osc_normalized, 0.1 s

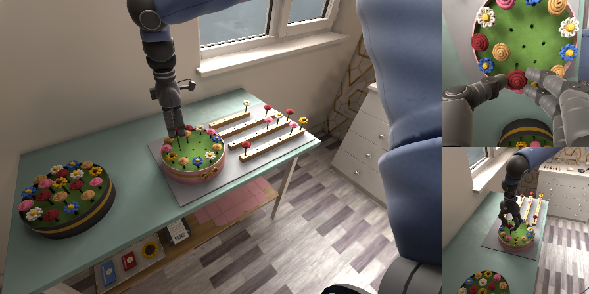R 715 -44 166, 0 0 -100, -100 -3 0, 26, tips 0 -24 176, 15 25 178, -15 24 177. Base. Camera 136 -28 595, 70 -22 -68, -30 -96 0

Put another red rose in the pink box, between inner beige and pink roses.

[-0.003, -0.001, -0.047, 0.000, 0.000, 0.000, 0.86, 0.000, 0.000, 0.000, 0.000, 0.000, 0.000, 0.000, 0.000, 0.000, 0.000, 0.000, 0.000]
